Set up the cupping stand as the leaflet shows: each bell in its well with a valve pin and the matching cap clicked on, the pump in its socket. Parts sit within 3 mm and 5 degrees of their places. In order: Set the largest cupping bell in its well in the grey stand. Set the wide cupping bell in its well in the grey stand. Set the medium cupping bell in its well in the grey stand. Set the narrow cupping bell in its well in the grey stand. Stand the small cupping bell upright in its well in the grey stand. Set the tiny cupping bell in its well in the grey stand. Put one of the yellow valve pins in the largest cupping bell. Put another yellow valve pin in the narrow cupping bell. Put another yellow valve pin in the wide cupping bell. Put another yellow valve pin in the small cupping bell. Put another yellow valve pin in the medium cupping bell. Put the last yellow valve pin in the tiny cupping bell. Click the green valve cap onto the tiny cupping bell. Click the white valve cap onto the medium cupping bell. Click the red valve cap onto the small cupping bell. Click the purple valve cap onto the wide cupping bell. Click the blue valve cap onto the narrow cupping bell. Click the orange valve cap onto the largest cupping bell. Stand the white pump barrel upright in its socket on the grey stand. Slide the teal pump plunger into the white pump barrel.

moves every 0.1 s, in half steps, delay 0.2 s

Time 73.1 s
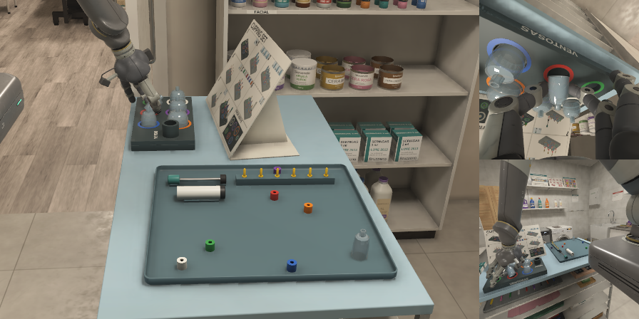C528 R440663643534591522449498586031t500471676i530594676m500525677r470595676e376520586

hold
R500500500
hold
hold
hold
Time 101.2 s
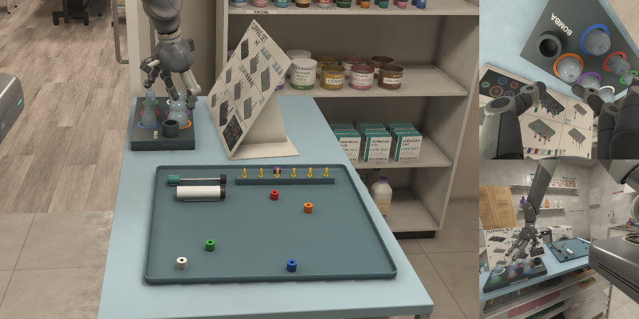C528 R465648617514597520434494575045t500465676i530622660m500533678r470625657e404511556

R559508410495506508500e537512469
R560510409495506508500i500503497
R562510411495504508500
R559510410494504509500
R559508410493506507500
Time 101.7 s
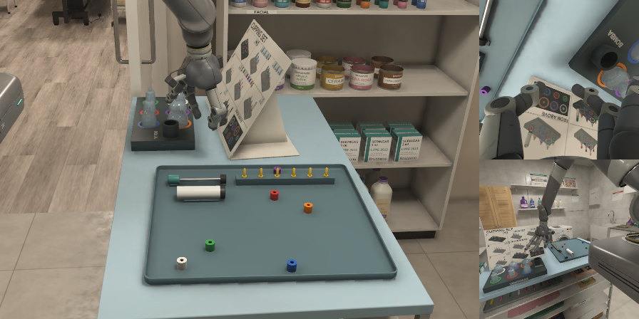C528 R482650592506599515437492578045t500465676i530622660m500533678r470625657e415514547

R560510409494506506500
R559512410495504508500
R557514411495504508500e540536477
R554518421494504506500
R540522441496504505500
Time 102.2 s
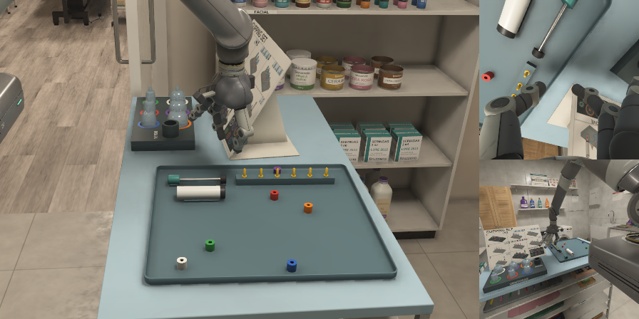C528 R498653567499599510441491581045t500465676i530622659m500533678r470625657e426521537

R526522459498504504500
R512514478
hold
hold
hold
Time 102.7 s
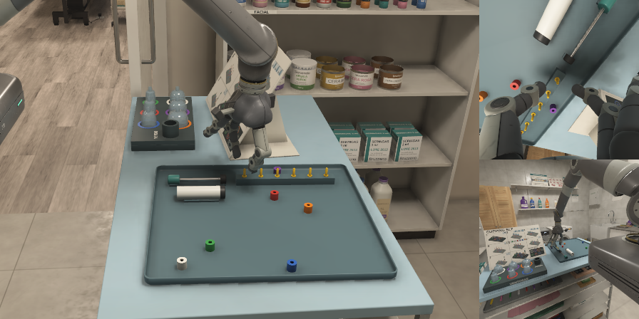C528 R508658552494600508444490583045t500465676i530622659m500533678r470625657e434529533

R502500499
R503506501t500505500i500502498m500495500
R501516502
R501524502m500495500
R500526500t500505500i500503497m500495500
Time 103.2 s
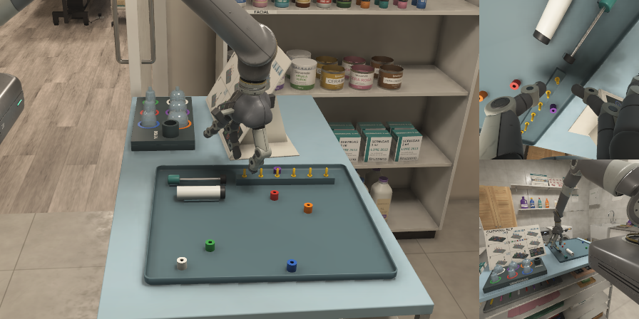C528 R508659552495600508444491583042t500466676i530622660m500531678r470625657e434529534

R500522500t500505500m500495500
R500516500m500495500
R500508500t500505500m500495500
R500502500t500504500m500495500
R500500500t500504500m500495500
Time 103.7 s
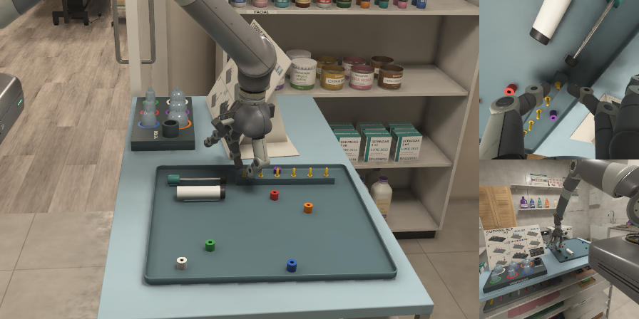C528 R508665552495600508444491583028t500473676i530621660m500524678r470625657e437533534

Rt500504500m500495500
Rt500504500m500495500
Rt500504500m500495500
Rt500504500m500495500
Rt500504500m500495500
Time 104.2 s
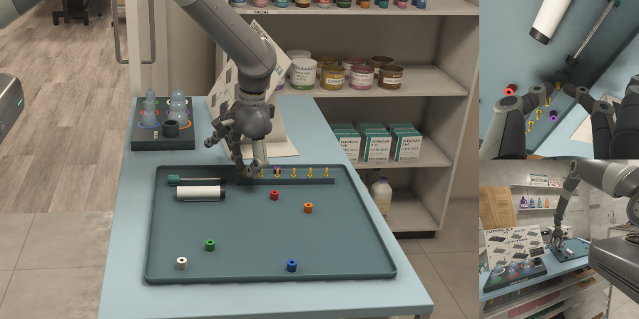C528 R508665552495600508444491583015t500478676i530621660m500517678r470625657e437533534

Rt500504500m500495500
Rt500504500m500495500
Rt500504500m500495500
Rt500501500m500499500
Rt500502499i500503497m500496498r500499501
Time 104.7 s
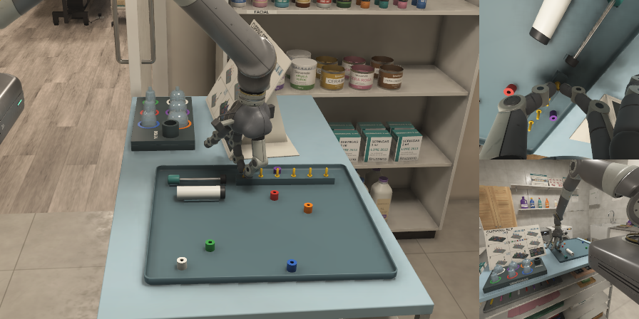C528 R508665552495600508444491583003t500484676i530621660m500510679r470625657e437533534

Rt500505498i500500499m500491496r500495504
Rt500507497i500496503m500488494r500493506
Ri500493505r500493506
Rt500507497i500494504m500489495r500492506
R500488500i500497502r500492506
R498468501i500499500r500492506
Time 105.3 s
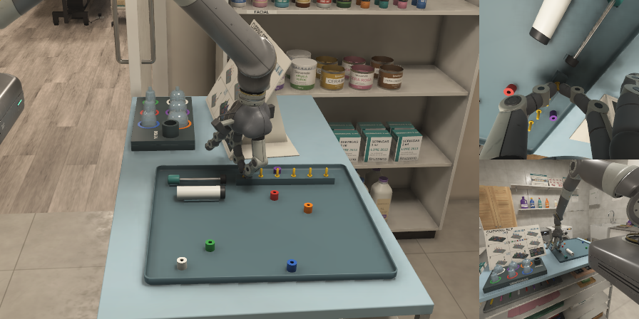C528 R508665552495600508444491583001t500484675i530615665m500509678r470620661e437533534

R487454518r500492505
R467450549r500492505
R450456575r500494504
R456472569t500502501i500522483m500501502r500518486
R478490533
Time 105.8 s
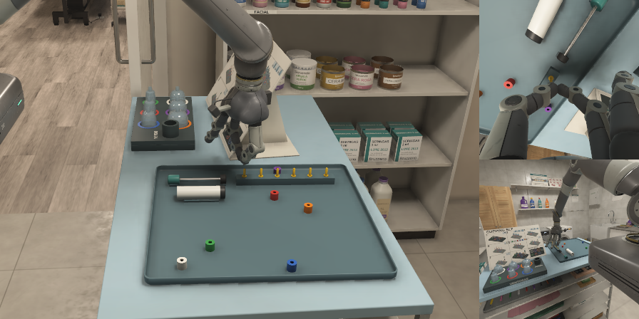C528 R505657557495600508444491583000t500486675i530603674m500505676r470607671e432527535

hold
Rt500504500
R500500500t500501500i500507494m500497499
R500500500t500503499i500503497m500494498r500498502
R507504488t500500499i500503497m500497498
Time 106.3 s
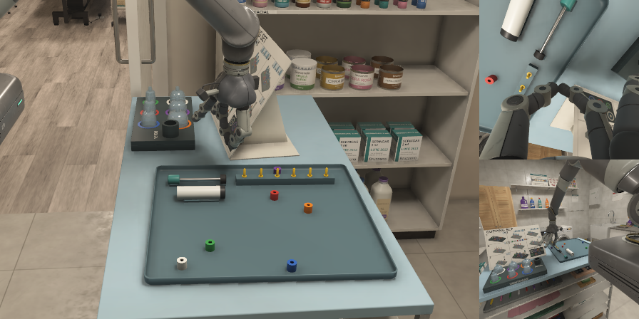C528 R499653566495600507444491583000t500487676i530619662m500508679r470624657e428523539

R515508476t500495499i500504496m500506499r500499501
R525514460t500489500i500503497m500515500r500501499
R533520448t500489500i500503497m500516500r500502498
R533520448t500491500i500503497
R526516459i500503497
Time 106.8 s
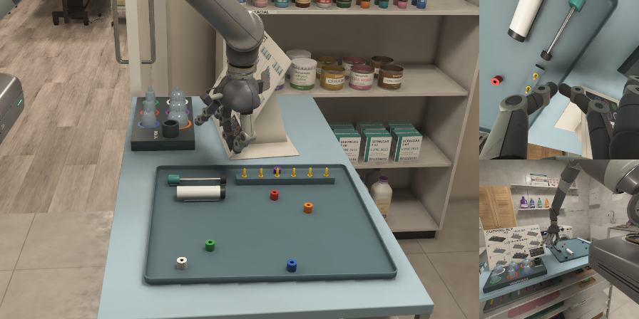C528 R502655561495600508444491583005t500483676i530619662m500512677r470623658e430525537

R514508477
Ri500505496
hold
hold
R500512500t500501500i500506494m500499500
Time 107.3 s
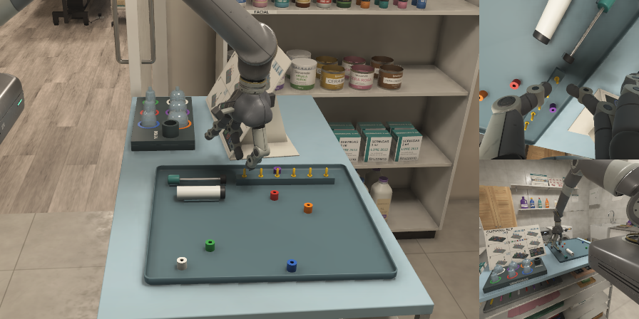C528 R508658552495600508444491583025t500475676i530616665m500523678r470624657e434529532

R500524500t500505500m500496500
R500528500
R500524500m500496500
R500518500t500505500m500496500
R500512500t500504500m500496500
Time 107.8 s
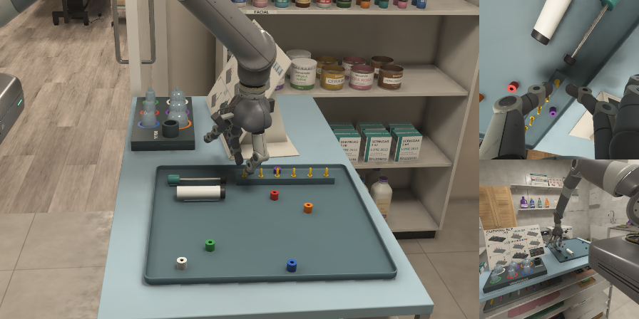C528 R508662552495600508444491583020t500478676i530620661m500521678r470624657e436531533

R500506500t500504500m500496500
R500502500t500504500m500496500
Rt500504500m500496500
Rt500504500m500496500
Rt500504500m500496500
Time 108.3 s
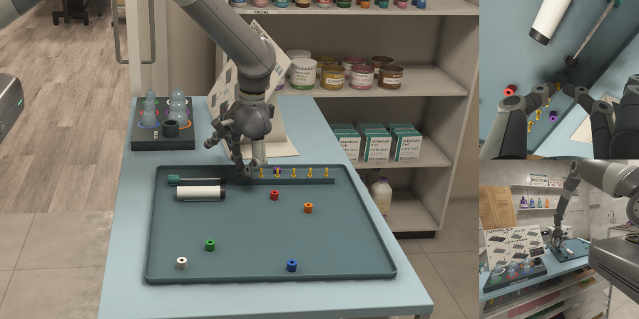C528 R508665552495600508444491583010t500482676i530619662m500516678r470624657e437533533

Rt500504500m500495500
Rt500501500m500497499r500500501
Rt500504498i500503498m500492496r500496503
Rt500507496i500498501m500488494r500493506
R500494500t500508496i500494504r500493506
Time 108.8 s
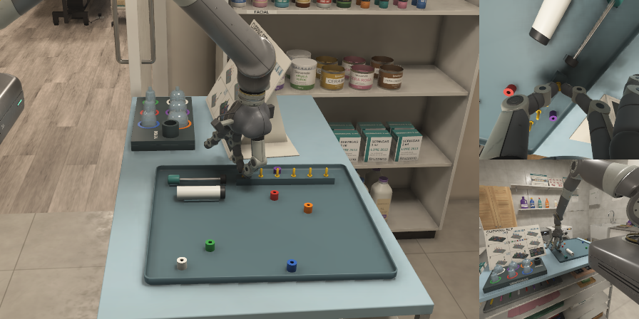C528 R508665552495600508444491583003t500486676i530619662m500512679r470625657e437533533

R500488500t500509496i500492506m500488495r500492506
R500480500i500492506r500492506
R497474502i500492505r500492506
R490466514i500492505r500492505
R481462529i500492505r500492505
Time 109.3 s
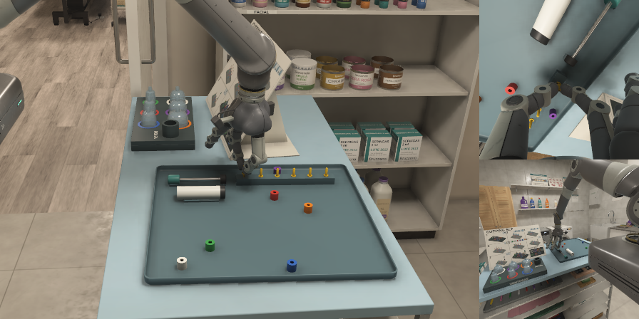C528 R508663552495600508444491583001t500487675i530613667m500511677r470614665e436531533

R465464553i500492505r500492505
R454468572i500493504r500492505e464468540
R446474582i500496502r500492504
R445478585
R445480585i500498501r500496502
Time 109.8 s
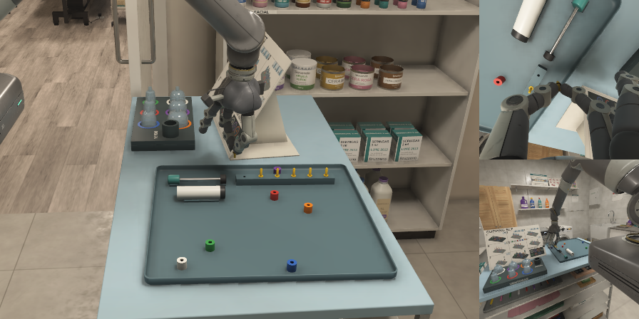C528 R501653563495600508444491583001t500487675i530601674m500511677r470603673e429524538

R445480585500498500500r500497501
R444482583
R445482585
R445482585
R445482585
